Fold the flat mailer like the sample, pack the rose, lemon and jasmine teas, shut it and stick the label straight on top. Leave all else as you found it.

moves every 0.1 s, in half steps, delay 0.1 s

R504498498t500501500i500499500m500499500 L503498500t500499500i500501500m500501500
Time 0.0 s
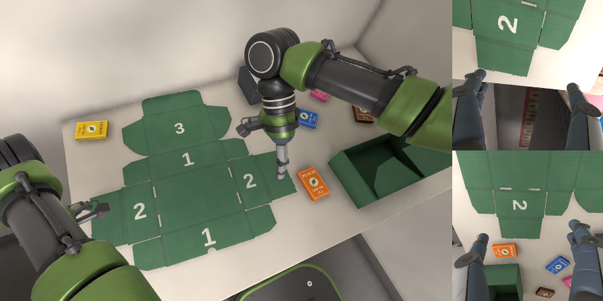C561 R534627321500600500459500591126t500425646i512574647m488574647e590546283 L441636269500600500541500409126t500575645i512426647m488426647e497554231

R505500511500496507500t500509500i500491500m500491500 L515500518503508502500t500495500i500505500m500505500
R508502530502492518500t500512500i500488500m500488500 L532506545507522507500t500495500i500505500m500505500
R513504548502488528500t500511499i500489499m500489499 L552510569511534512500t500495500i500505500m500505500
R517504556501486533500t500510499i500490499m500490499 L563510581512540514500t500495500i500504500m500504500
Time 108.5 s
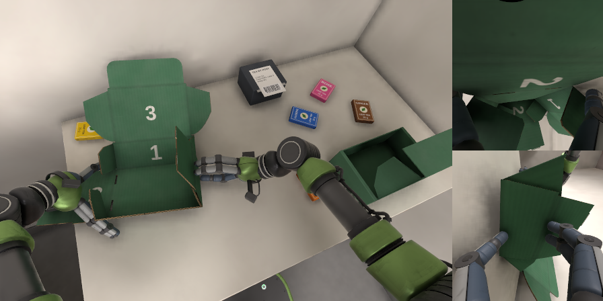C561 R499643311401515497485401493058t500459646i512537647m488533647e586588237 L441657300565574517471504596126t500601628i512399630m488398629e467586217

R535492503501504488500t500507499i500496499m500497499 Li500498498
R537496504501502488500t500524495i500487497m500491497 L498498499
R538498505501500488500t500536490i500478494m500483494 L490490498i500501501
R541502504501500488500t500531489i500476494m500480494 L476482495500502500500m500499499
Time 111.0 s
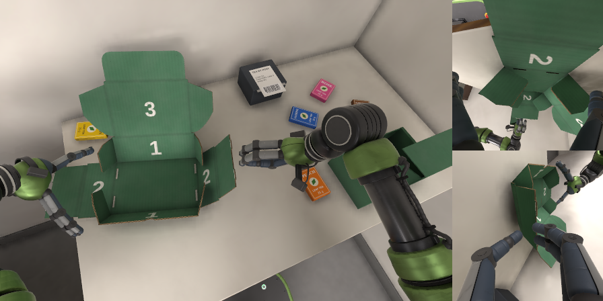C561 R521623313421561509439421495015t500484645i512516647m488517646e588588231 L429647300566575506489502599126t500603627i512398629m488398629e456582225

R379460495500502466500t500507497i500494498m500494498
R370488494499502470500t500496501i500502501m500501501
R370506494501498471500t500496502
R378530500501494474500t500495502
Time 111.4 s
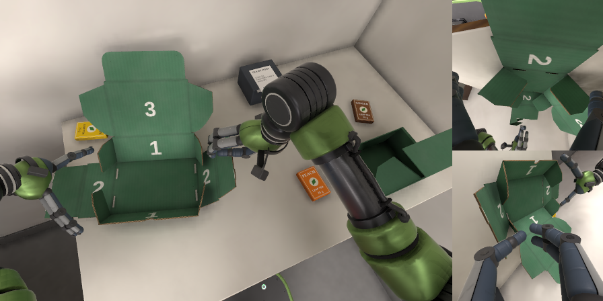C561 R500617313435576511424435497008t500488644i512512646m488513645e576586246 L428647301566575506489502599126t500603627i512398629m488398629e456582225

R386552505500490476500m500501501
R395572509501488478500
R406584512501486481500
R421598511500488486500 L504502505500502500500
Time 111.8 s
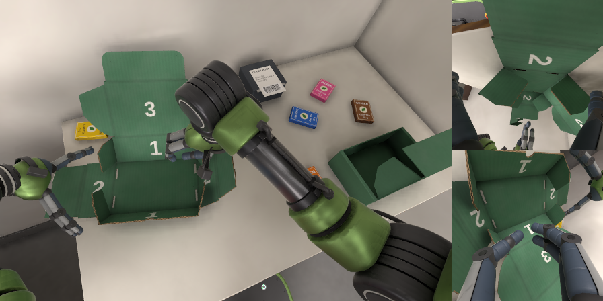C561 R481627314447584508415447492013t500484645i512514646m488515647e560581255 L428647300566575506489502599126t500603627i512398629m488398629e456582225

R440608509500490490500 L505504511500504500500
R461620507500494493500 L504506515500506500500
R478620504 L503506517500506500500
R494594501 L503508517500506500500
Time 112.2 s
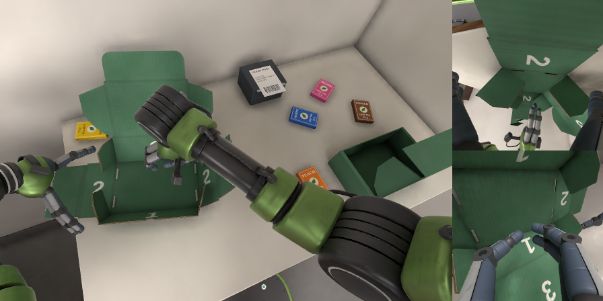C561 R470646316452588505412453487013t500484645i512514646m488515647e550575261 L429648302567574505491502600126t500603627i512398629m488398629e454581227

R503562500 L506508516500506500500
R507536500 L506508516500506500500
R511528498 L505506513
R508526499t500495503 L503506510500504500500
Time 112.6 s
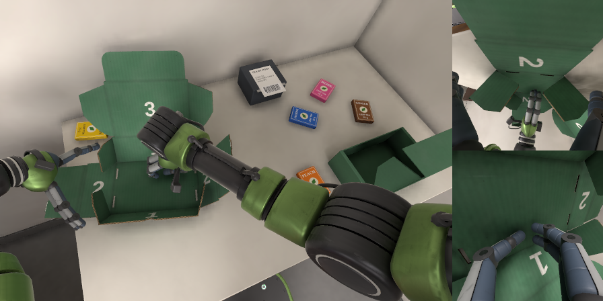C561 R470656317453588505412453487008t500490643i512514646m488515647e548574263 L429650305567574502495502600126t500603627i512398629m488398629e452579231

Rt500491504
R501516496t500487506
Rt500484507
Rt500482508
